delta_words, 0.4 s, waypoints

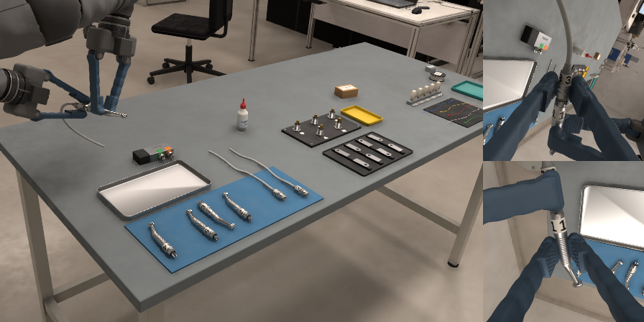R -262 466 990, -11 93 -36, 57 35 74, 12. L -320 478 1021, 55 49 68, 20 -86 47, 15. Camera 678, 3 50 86, 100 -7 0

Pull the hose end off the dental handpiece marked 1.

R right 0 tipaway 0 close 12 L left 8 away 4 ccw 1 close 15
